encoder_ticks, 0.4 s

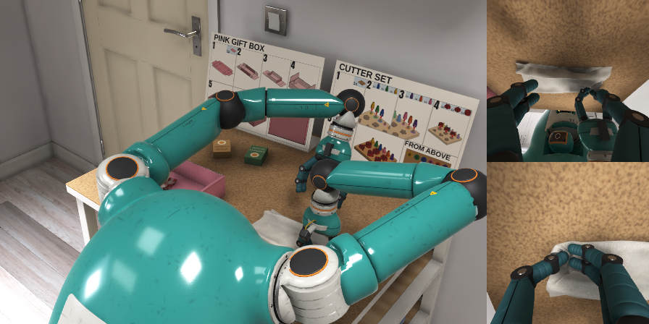R joints 128 58 -93 126 98 -73 0, 388 -76 14, -1 0 -100, -5 100 1, 0, tips 0 -7 141, 12 8 144, -12 8 143. L joints 128 31 -82 59 -57 106 -32, 504 -3 104, -44 1 -90, -1 -100 -1, 89, tips 0 54 146, 12 -53 147, -12 -52 147. Torso joints 346. Base. Camera -496 -550 897, 67 53 -53, 62 -78 0
3510,2708,988,3484,3159,1218,2053,0,0,-7,141,12,8,144,-12,8,143,3499,2404,1119,2716,1397,3256,1686,89,0,54,146,12,-53,147,-12,-52,147,346,0,0,2048

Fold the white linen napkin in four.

3509,2709,988,3485,3159,1216,2053,0,0,2,138,12,0,142,-12,-1,141,3499,2403,1118,2715,1397,3256,1685,90,0,54,146,12,-53,147,-12,-52,147,346,0,0,2048
